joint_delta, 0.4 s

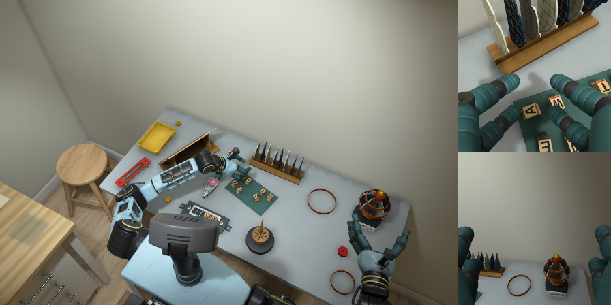R joints 18 45 60 140 -99 93 -78, 370 -390 458, 98 19 -9, 18 -98 -7, 112, tips 19 -66 131, 19 66 131, -19 66 131, -19 -66 131. L joints 40 38 -43 99 49 -57 97, 612 119 84, 61 -42 -68, -56 -83 1, 28, tips 19 22 131, 19 -22 131, -19 -22 131, -19 22 131. Torso joints 697. Base. Camera -180 -255 1366, 52 29 -80, 47 -88 -1

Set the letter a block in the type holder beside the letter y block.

R500499500500501500499500 L506476492472466500519501i500500500m500500500r500500500 B500500500
